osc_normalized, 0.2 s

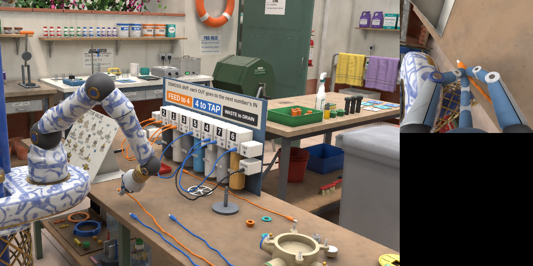R 312 -128 60, 0 76 -64, -1 -64 -76, 2, tips 0 -9 145, 8 2 146, -9 2 146. Base. Camera -475 -1553 741, 61 75 -26, 78 -62 4

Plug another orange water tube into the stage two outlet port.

[0.000, 0.000, 0.155, 0.000, 0.000, 0.000, 1.00, 0.000, 0.000, 0.000, 0.000, 0.000, 0.000, 0.000, 0.000, 0.000, 0.000, 0.000, 0.000]
